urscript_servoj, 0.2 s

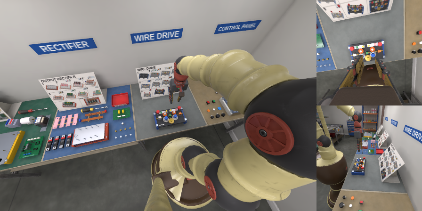R joints 4 -17 26 116 0 55 3, 405 -27 1134, 1 0 -100, -13 -99 0, 40. Torso joints 254. Base. Camera 39 176 1730, 50 -12 -86, -23 -97 0
servoj([0.0747, -0.3020, 0.4537, 2.0253, -0.0011, 0.9557, 0.0556])
rq_move(178)
set_torso([0.254])
set_base([0.000, 0.000, 0.0000])

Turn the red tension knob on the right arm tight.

servoj([0.0708, -0.3031, 0.4451, 2.0187, -0.0022, 0.9777, 0.0275])
